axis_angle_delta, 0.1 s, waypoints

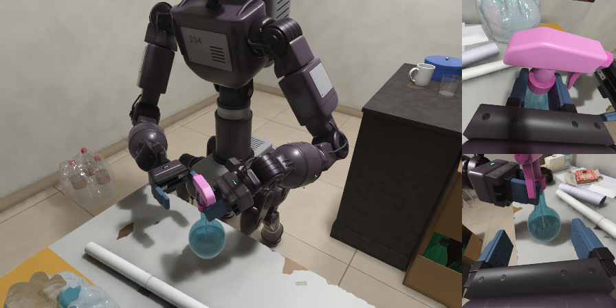R 581 239 120, 23 96 -14, 97 -23 0, 94. L 607 344 144, 85 -43 -31, -44 -90 3, 33. Camera 1020 725 663, -67 -50 -55, -60 80 0

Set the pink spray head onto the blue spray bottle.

right position: 0.0 -0.1 0.1; rotation: -0.89 -0.40 0.23 0.3
left position: -0.1 0.0 -0.7; gripper: 2.4
